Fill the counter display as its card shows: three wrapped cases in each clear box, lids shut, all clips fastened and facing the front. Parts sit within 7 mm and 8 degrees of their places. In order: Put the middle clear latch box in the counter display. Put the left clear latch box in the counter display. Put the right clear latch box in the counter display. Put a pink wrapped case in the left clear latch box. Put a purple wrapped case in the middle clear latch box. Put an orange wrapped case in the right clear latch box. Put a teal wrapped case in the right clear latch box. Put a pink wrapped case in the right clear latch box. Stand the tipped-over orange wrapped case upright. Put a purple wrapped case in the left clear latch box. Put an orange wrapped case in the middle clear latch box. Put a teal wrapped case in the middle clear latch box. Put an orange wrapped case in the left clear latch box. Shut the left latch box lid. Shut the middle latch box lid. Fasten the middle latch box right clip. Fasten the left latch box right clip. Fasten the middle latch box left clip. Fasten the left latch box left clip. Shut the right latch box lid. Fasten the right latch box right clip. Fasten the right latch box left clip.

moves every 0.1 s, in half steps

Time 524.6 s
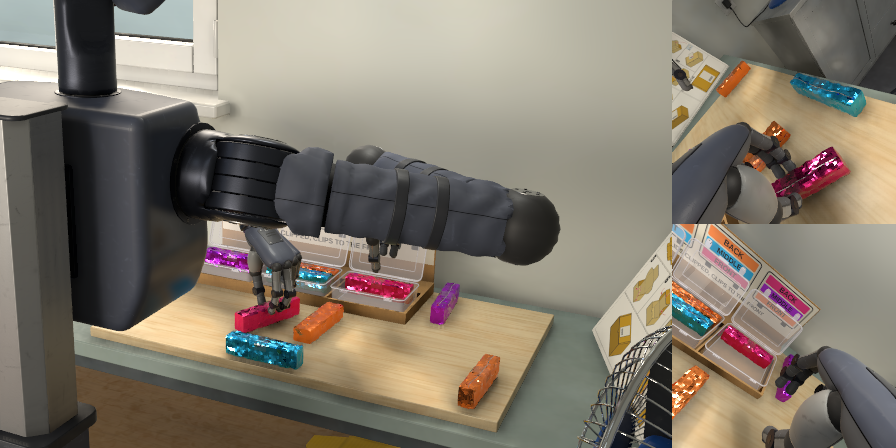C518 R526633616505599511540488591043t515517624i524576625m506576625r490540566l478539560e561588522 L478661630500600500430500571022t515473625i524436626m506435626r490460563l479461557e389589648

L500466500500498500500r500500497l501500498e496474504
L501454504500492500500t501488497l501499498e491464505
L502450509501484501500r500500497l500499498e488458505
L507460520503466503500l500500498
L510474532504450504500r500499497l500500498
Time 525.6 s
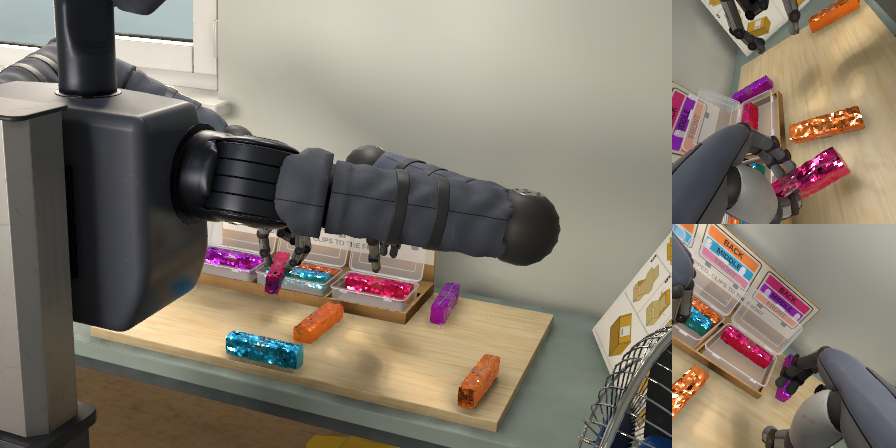C518 R526633616505599511540488591043t515517624i524576625m506576625r490540566l478539560e561588522 L483646644489599500401489500022t515473625i524436626m507435626r490459557l479459552e392561647

L512486540500436508500t502488497r500499499l500499499e525472488
L512486540500436508500e516502497
L512486540498434507500e513522502
L512486540495434507500e517522501
R500500500 L511486542495436507500e529504493
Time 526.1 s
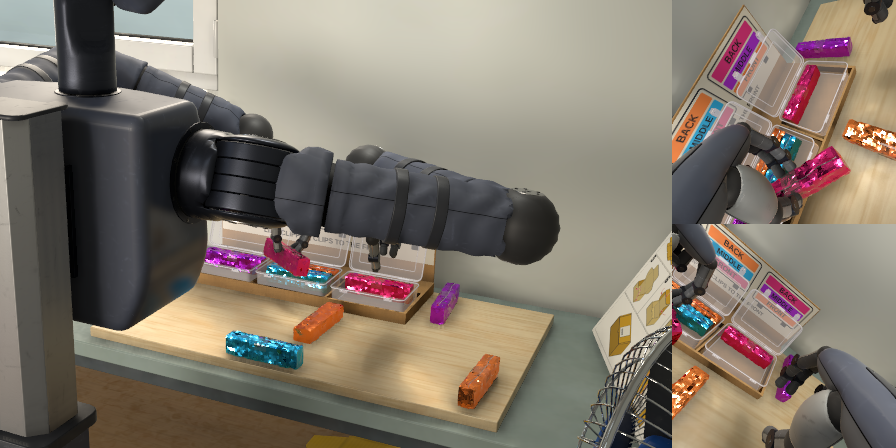C518 R526633617505599511540488591043t515517624i524576625m506576625r490540566l478539560e561588522 L486643655485598489420481444022t515473625i524436626m507436626r490458556l478458551e397561646

L511486542495436507500
L511490539494438505500
L510504534494444505500
L506518530496452504500
L503528519497470503500
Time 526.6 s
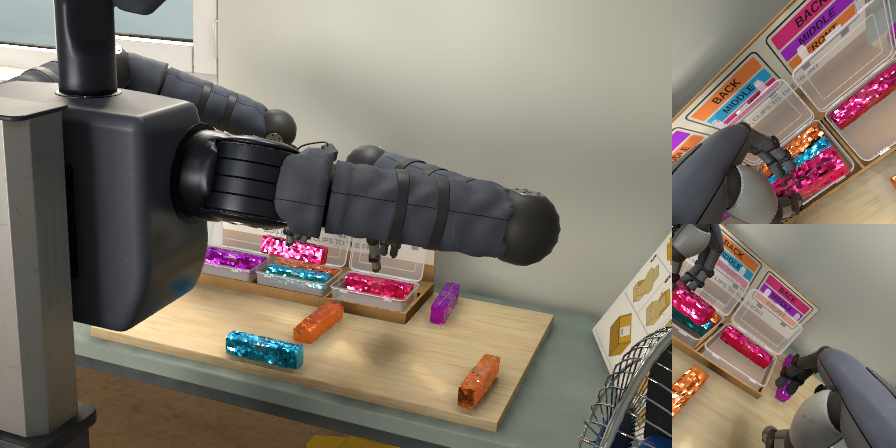C518 R526633617505599511540488591043t515517624i524576625m506576625r490540566l478539560e561588522 L488644664489597477459474413022t515473625i524436626m507436626r490458556l478458551e406563643

L501532507499488501500
L501520501
L500506500
hold
hold
L497514500497498497500
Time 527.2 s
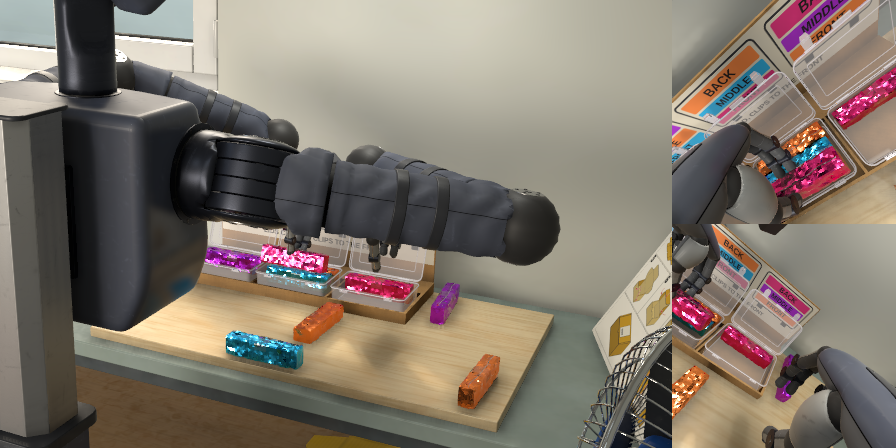C518 R526633617505599511540488591043t515517624i524576625m506576625r490540566l478539560e561588522 L488647665489597476461474412022t515473625i524436626m507436626r490458556l478458551e408566643

L497524503496498496500
L498518507
L502508509504500496500
L499510499517500492500e488502505
L494516487527500489500e478504509
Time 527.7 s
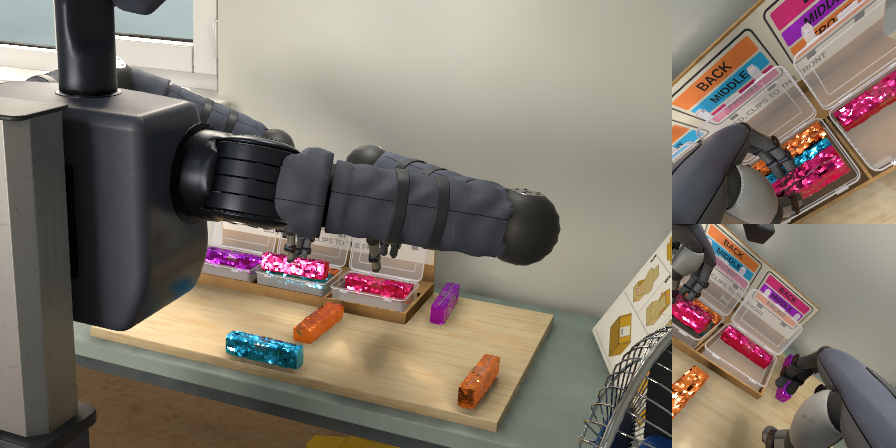C518 R526633617505599511540488591043t515517624i524576625m506576625r490540566l478539560e561588522 L488652666494598480461479410022t516473625i524436626m507436626r490458556l478458551e407569644

L492524483529500487500e478514509
L494526484525500488500e483526508
L495518491515500492500e491524505
hold
L500500500
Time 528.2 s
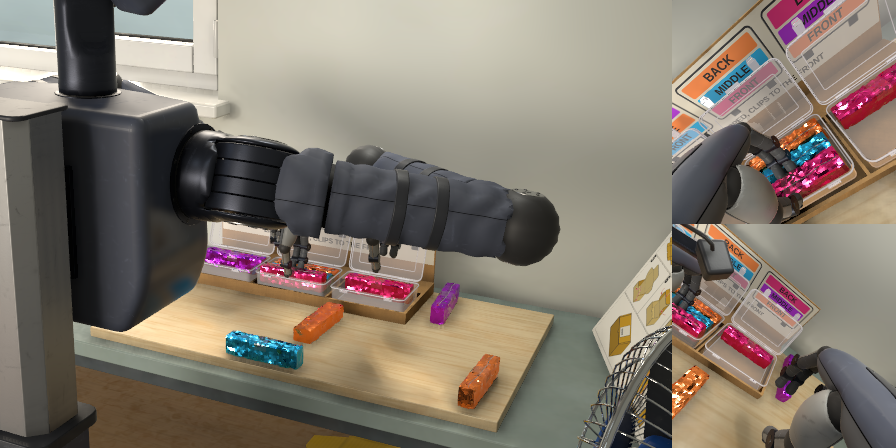C518 R526633617505599511540488591043t515517624i524576625m506576625r490540566l478539560e561588522 L487657664502600498460499408022t516473625i524436626m507436625r490458556l478458551e403573645

hold
Ri500501500
Rt500494501i500509500m500504501r500500501
Rt499476500i499527496m500518499r499501515l501499504
Rt500459491i498541489m499535494r496523541l499506529
Rt499457484i497539486m498541488r494564545l494540545
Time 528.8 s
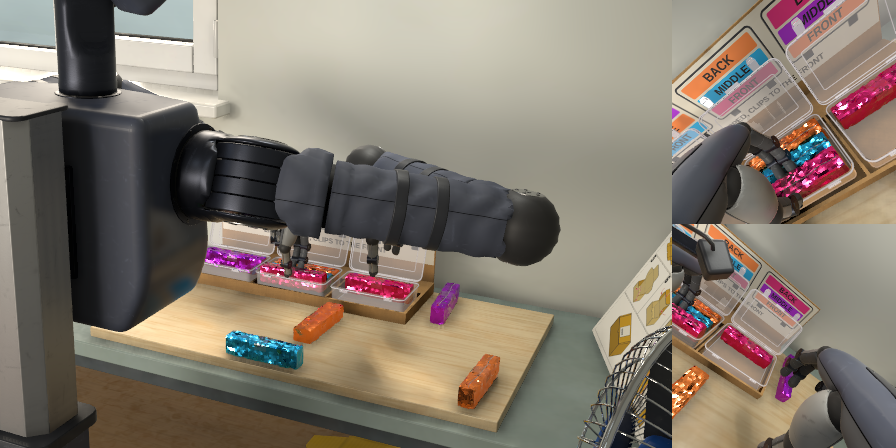C518 R526633617505599511540488591087t515495625i523601622m506594624r489542584l480538568e561588522 L487657664502600497460498408022t516473625i524436626m507436625r490458556l478458551e403573645

Rt499469482i498526487m498535485r496587521l488577526
Rt500485489i499514491r499568498l492576498
Rt501495495m499510493r503532489l494547479
Rt501498497r503509494l502513489
Rt500503502i500497502m500498502r502499502l502503497 Lt500491498i499506499m500503499r500499500
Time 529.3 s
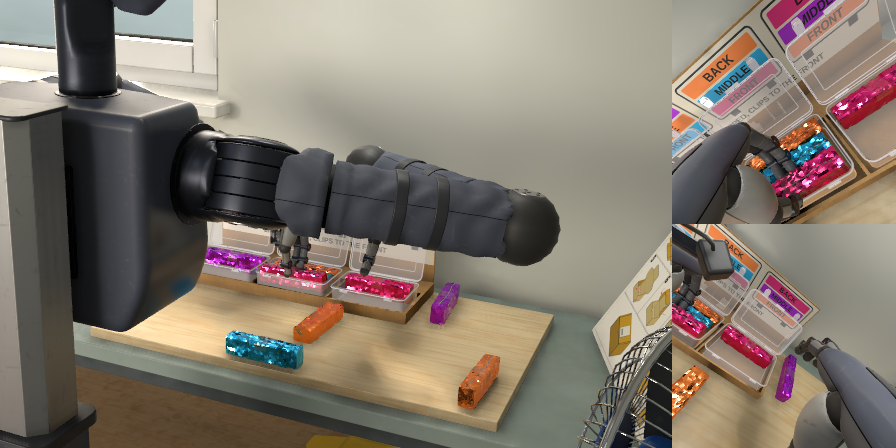C518 R526633617505599511540488591096t515464607i521629608m504630608r487629605l468620589e561588522 L487657664502600497460498408022t516473625i524436626m507436625r490458556l478458551e403573645

Rt500502501i500498501m500499501 Lt500497500i500502500m500501500
Rt500502503i500497503m500498503r500498502 L500502500t500501500i500499500m500499500r500501500e494514503
R491506502497500494500t500501501i500499501m500499500r500499501 L500500500t500502500i500497500m500498500r500501500e490518504
R483512508492502485500t500504503i500497502m500498501 L500496500t500502500i500496500m500496500e494514503
R467522514484506477500t500501500i500499500 L499482501t500503500i500495500m500495500
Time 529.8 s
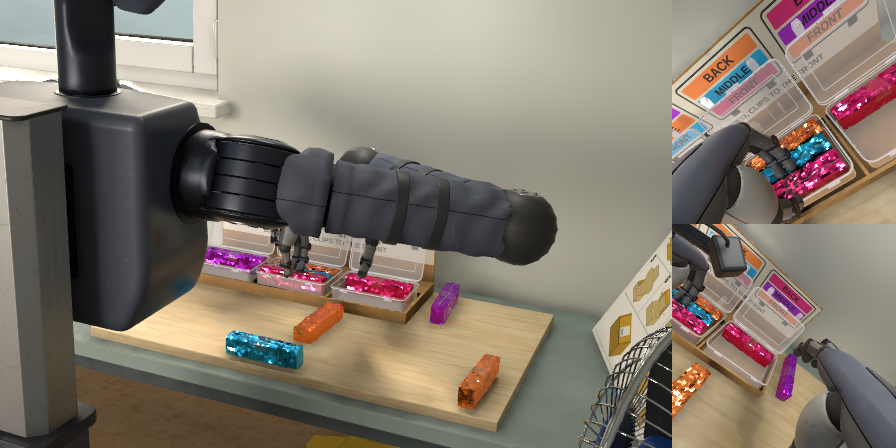C518 R525635617510599508540488591096t515467610i521626610m504627611r488627608l470621588e561590527 L487656663502600497460499408027t515476625i524434626m507434626r490458556l478458551e402576646

R452530519478508466500t500500501 L497468500500502500500t500508500i500490500m500490500r500500503l500502504
R439540522473508455500t500499500i500501500m500500501 L492456500500514500500t500506500r500501503l500501503
R435544524468508450500 L483454499500526500500r500501507l501502506
R438538521470506455500e422524641 L473464500500536500500t500501499i499498499
R444534518474504462500e423484624 L472478499500542500500l500500503
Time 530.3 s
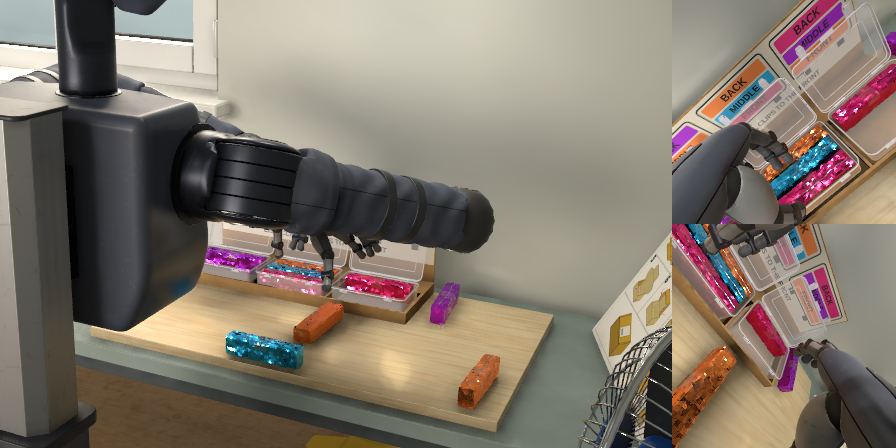C518 R511644622546587482543496590096t515468611i521626611m504626612r488627608l470621588e546599565 L484646663501600497444499417043t515482625i524424626m507424626r490460563l479461557e393570648

R450536516476502465500e417436623 L470484497500546500500r500500502l500500502
R457546515478502464500e404430617 L466484496501554501500r500500502l500500502
R462550515480504466500e401460593 L462482497501560501500
R474544510487502480500e431496552 L460480498501562499500
R489534502493500493500e466512520 L462480497501562499500r500500501
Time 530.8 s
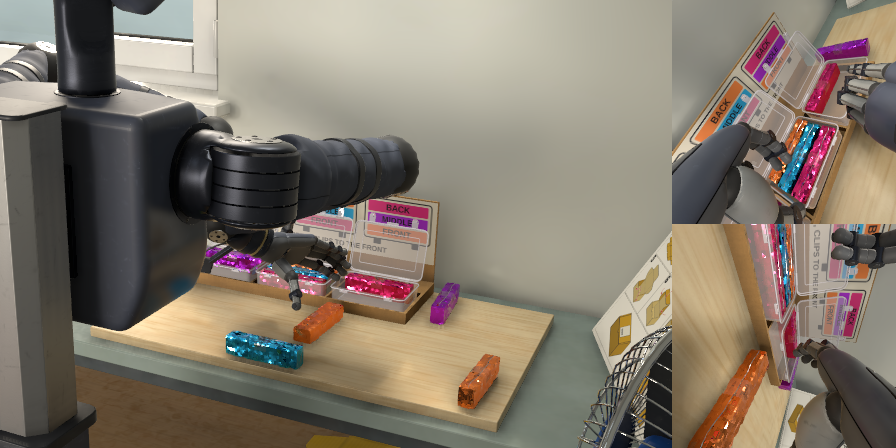C518 R501655625568564466545499589096t515468611i521626611m504626612r488627608l470621588e524588591 L474642663500600498410499455044t515483624i523424625m507424626r490460565l479461559e377565649

R500522497 L463480495501560499500
L466482496500560500500e450542502
R500500500 L462484497500562500500e455556501
L458484498500562500500e466546498
L459482497501562499500
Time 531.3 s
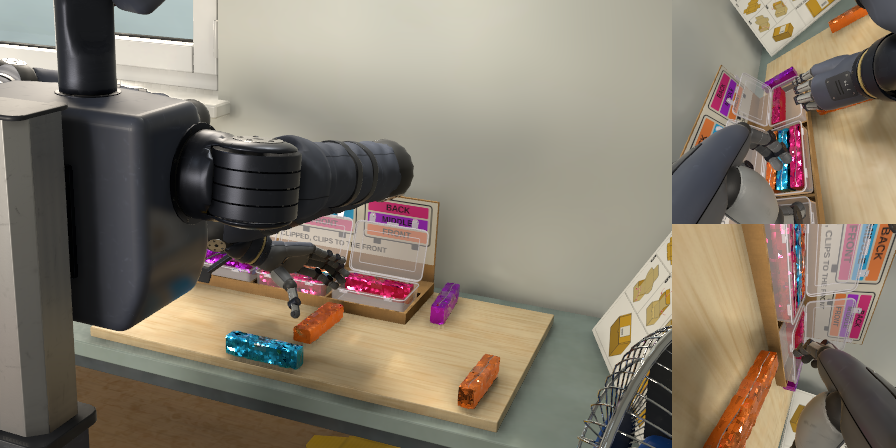C518 R501658625569564465545500589096t515468611i521626611m504626612r488627608l470621588e522590591 L464637662500600499401500511044t515483624i523424625m507424626r490460566l479461559e365574649

L466482496501558499500
L475486496500544500500
L485492498500530500500
L492496500500516500500
hold
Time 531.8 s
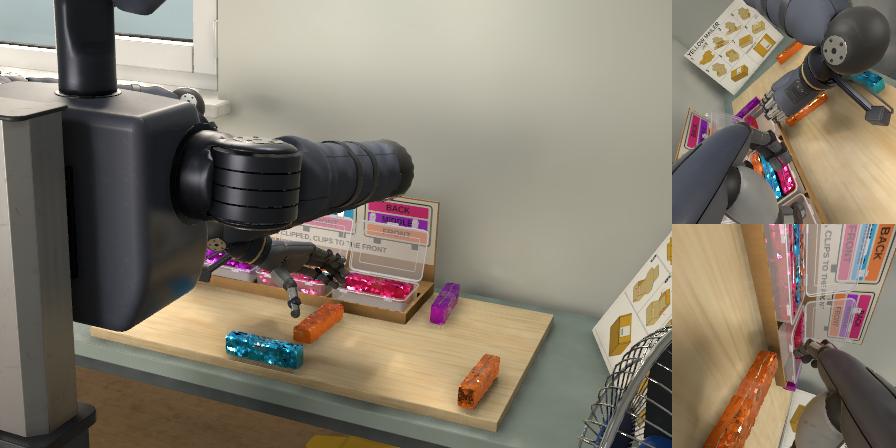C518 R501658625569564465545500589096t515468611i521626611m504626612r488627608l470621588e523590591 L458633661501600499411501545044t515483624i523424625m507424626r490460566l479461559e363578649

hold
R500512500
R500524500
R501534499
R500538497
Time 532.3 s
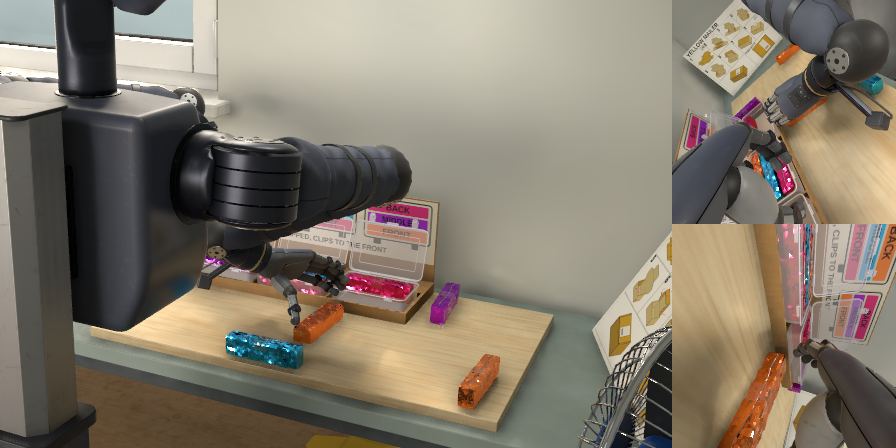C518 R501662625569564465545500589096t515468611i521626611m504626612r488627608l470621588e522593591 L458633661501600499411501545044t515483624i523424625m507424626r490460566l479461559e364578649

R499536499501500501500
R500528500
R500514500
hold
R501506499t505500500
Rt507500500
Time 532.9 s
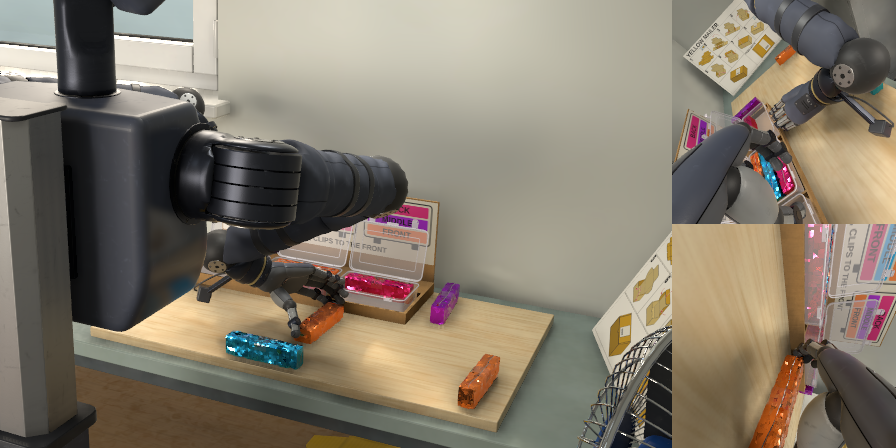C518 R501668625568565465545501589096t510467609i521626611m504626612r488627608l470621588e521596591 L458633661501600499411501545044t515483624i523424625m507424626r490460566l479461559e364578649

Rt506501501i500495504m500495504r500495504l501496504
Rt505501501i500488509m500488509r500487509l501489510
Ri500487509m500488509r500487509l501490509
Rt505503502i500500499m500502498r500496502l500499501
Rt505507505i500500499m500505495
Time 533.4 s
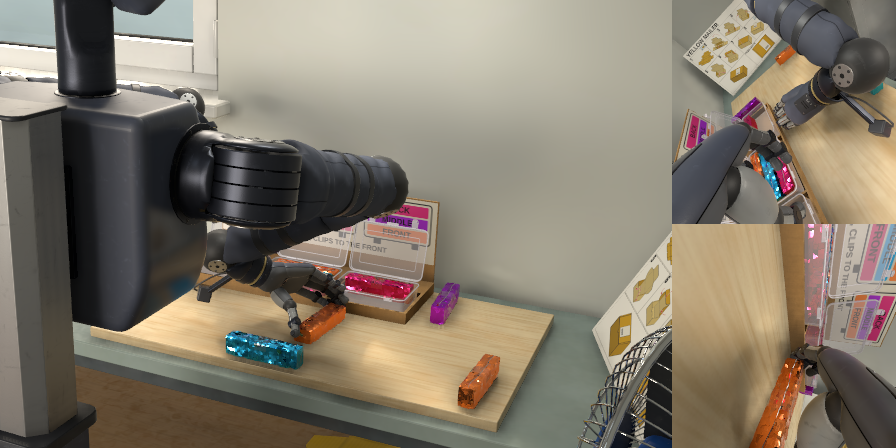C518 R501668625568565465545501589096t510466609i521621615m504620617r488616616l472612597e521596591 L458633661501600499411501545044t515483624i523424625m507424626r490460566l479461559e364578649

Ri500501498 L500500500
Rm500501499
Rt504500500i499497501
Ri499495502
Rt504499500m500499500
R503502500t504501501
R503498500507500505500t504502501i499495502m500499500
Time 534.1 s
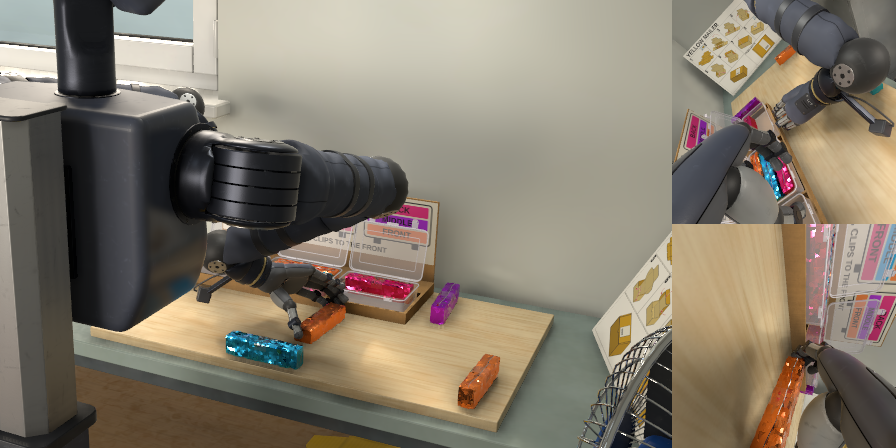C518 R501668625568565465545501589096t510473614i521621614m504621615r488618614l471615595e521596591 L457633661501600499411501545044t515483624i523424625m507424626r490460566l479461559e363578649

R504494499511502515500
R507488496517502528500t503500500i499495503e550480471
R507482496523500541500t501501501i500492505m500497502r500498502l500498501e567474455
R506480495526500549500t499503502i500492505l500498502e582476436
R508484490527500554500t498504502m500497502r500497502e586484419
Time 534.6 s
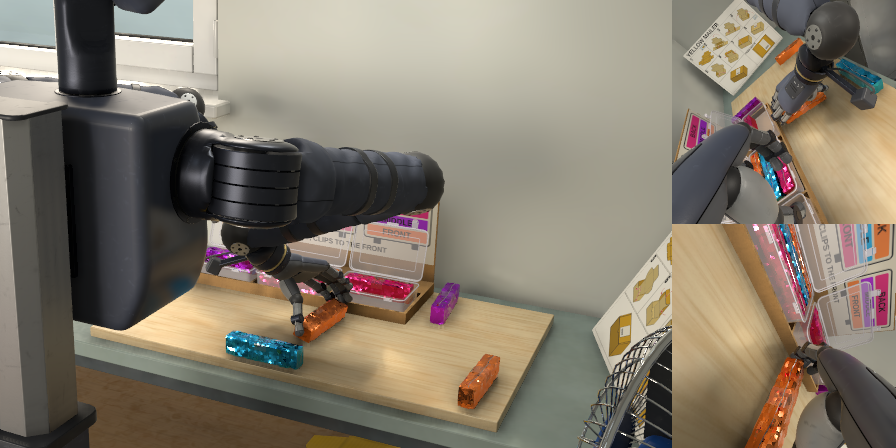C518 R501666624544587477545500589096t514474615i522620615m504619616r488617616l471613596e536592581 L458633661501600499411501545044t515483624i523424625m507424626r490460566l479461559e363578649

R509488492528500555500t498505502i500492504m500497502r500497502l500498502
R509492492528500555500
R509496492528500555500i500492504
R509500492527500554500
R507506493526500552500e539510397
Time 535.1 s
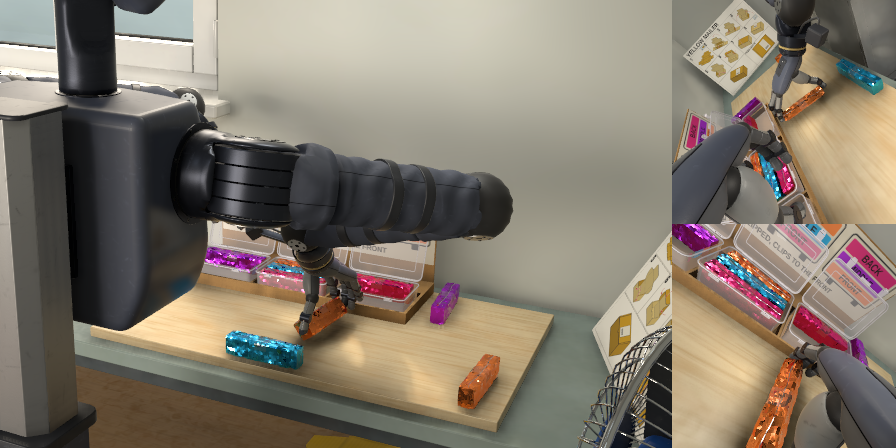C518 R501664623495600503545500589096t513478616i522619616m504618618r488614618l471611598e554592553 L458633661501600499411501545044t515483624i523424625m507424626r490460566l479461559e363578649

R507512493525500548500i500491504m501497502e529506409
R506510495517500536500e516508434
R502510496510500523500e506512459
R499510499e502506485
R499508499498500504500i499492504m500496501r500498501
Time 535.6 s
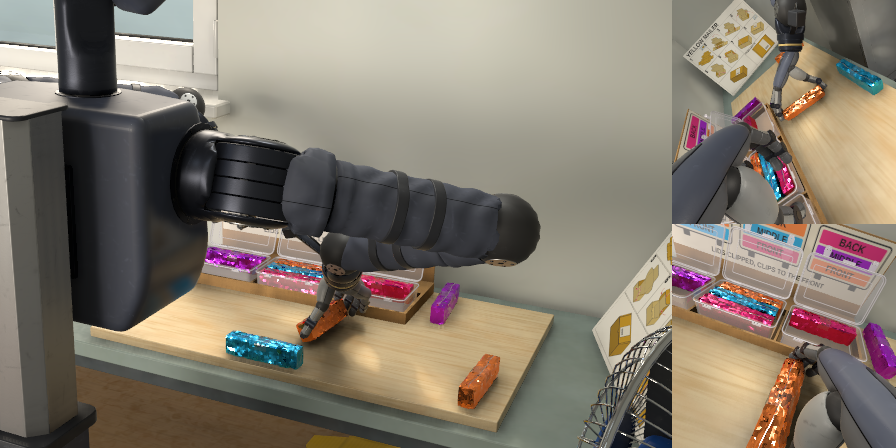C518 R502665623467593518546499589096t512478617i523619616m505618618r488614617l471611598e559594537 L458633661501600499411501545044t515483624i523424625m507424626r490460566l479461559e363578649

R497508500
hold
Rt498501501i499493503m500497501r501498501
Rt500500501i500498501m500499500r500499500
R497506500t500499499i500501499m500501499r500501499l500501499
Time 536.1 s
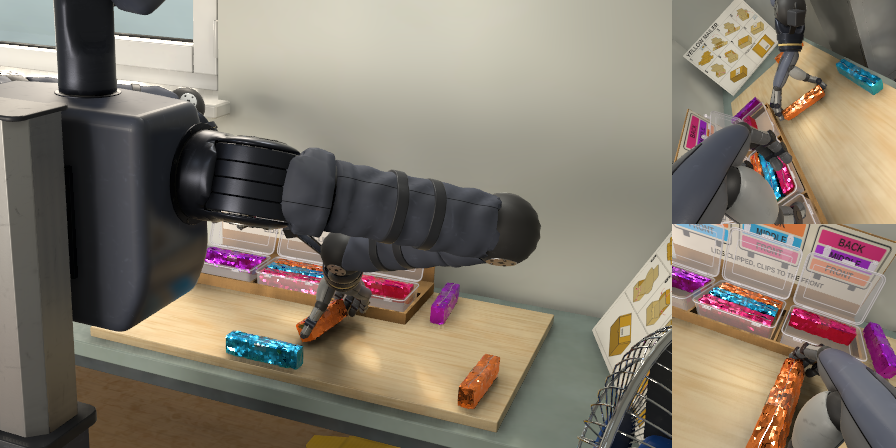C518 R502665623467593518546499589096t512477617i523620616m505618618r488614618l471611598e559594537 L458633661500600499411501545044t515483624i523424625m507424626r490460566l479461559e363578649

Rt500498498i500502498m500502498r500503498l500502498
R497504500t500497498i500503498m500503498r500504497l500504497
Rt498496497i500503497m500504497r500505497
R499500501t501491492i499506494m500508493r500512491l498513488
R500498500t503492493i498506494m500506495r500509493
